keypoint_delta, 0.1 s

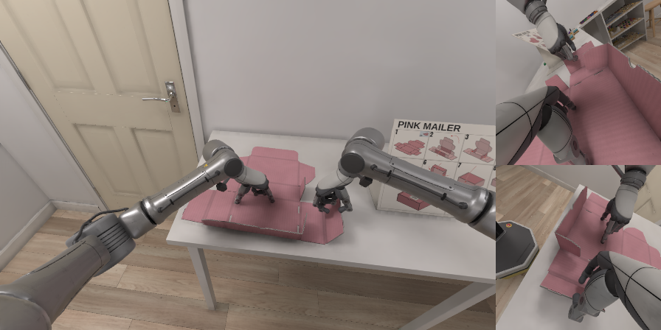R 268 580 431, 38 90 -22, -85 43 30, 9, tips 18 37 120, 17 78 124, 6 47 80, -11 43 71. L 25 630 511, 0 100 1, -100 0 -9, 72, tips 9 9 133, 15 -111 134, 7 -47 79, -11 -44 70. Base. Camera 645, 0 67 74, 100 0 0

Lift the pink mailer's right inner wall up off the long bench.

R564509490438527510441511508t500502499i500500500 L497518501505500498497500496t500497501i501502501m500500500r500500500 B500500500
